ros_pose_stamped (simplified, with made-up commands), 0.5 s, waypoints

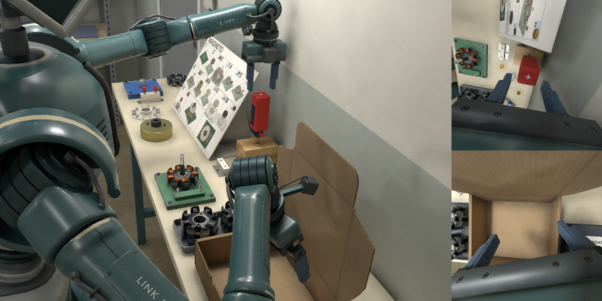R 417 -178 148, 36 10 -93, 26 -97 0, 110. L 600 356 254, -1 -1 -100, 100 -2 -1, 56. Base. Camera 95 -741 720, 30 82 -49, 94 -33 3
right_pose: {position: {x: 0.4171, y: -0.1781, z: 0.1482}, orientation: {x: -0.974, y: -0.128, z: -0.187, w: 0.025}}
right_gripper: {position: 0.1100}
left_pose: {position: {x: 0.5998, y: 0.3556, z: 0.2540}, orientation: {x: -0.715, y: -0.699, z: 0.006, w: 0.002}}
left_gripper: {position: 0.0561}
base: {forward: 0.0000, left: 0.0000, turn_left: 0.000}

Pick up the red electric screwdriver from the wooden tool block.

right_pose: {position: {x: 0.4170, y: -0.1781, z: 0.1486}, orientation: {x: -0.974, y: -0.128, z: -0.187, w: 0.025}}
left_pose: {position: {x: 0.6043, y: 0.3596, z: 0.2445}, orientation: {x: -0.710, y: -0.704, z: 0.001, w: 0.002}}
base: {forward: 0.0001, left: 0.0000, turn_left: 0.000}
